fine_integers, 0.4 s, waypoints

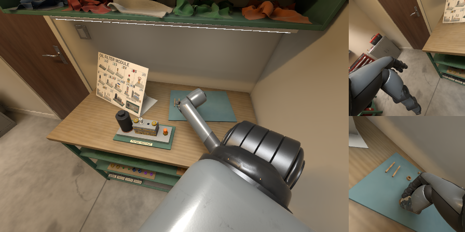R 410 -543 42, 1 0 -100, 59 -81 0, 8, tips 17 32 124, 24 54 126, 6 58 125, -13 40 67. L 542 272 254, 0 0 -100, -100 0 0, 96, tips 17 13 122, 29 -106 123, 6 -107 125, -18 -107 121. Base. Head -48 48. Camera 103 -59 624, 45 -50 -74, -74 -67 0
41036,-54325,4220,29852,9731,150,754,1687,3203,12376,2412,5444,12557,560,5771,12484,-1311,4031,6657,54211,27228,25417,22209,-22204,-9,9600,1693,1269,12195,2906,-10600,12348,560,-10691,12459,-1799,-10702,12099,0,0,0,-8386,8386

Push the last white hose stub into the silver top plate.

40992,-54322,4179,29861,9730,137,0,1780,4151,12073,2412,4877,12303,560,5460,12286,-1311,4031,6357,54205,27235,25420,22210,-22206,-6,9600,1693,1269,12195,2906,-10600,12348,560,-10691,12459,-1799,-10702,12099,-1,-1,-2,-8383,8386
